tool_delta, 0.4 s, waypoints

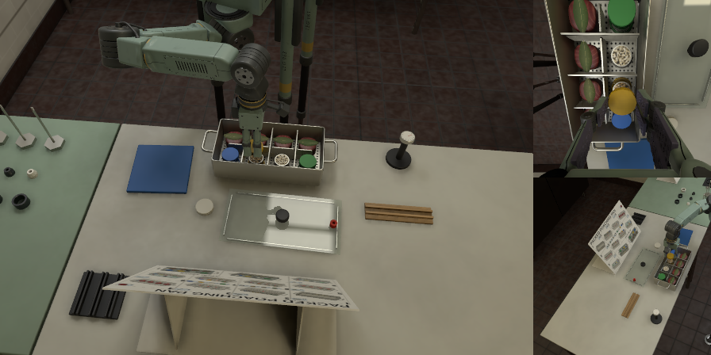R -31 819 680, 0 100 0, -11 0 -99, 45. Base. Camera 933, 0 82 57, 100 0 0

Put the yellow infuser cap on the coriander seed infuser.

R504500520500500501498 B500500500
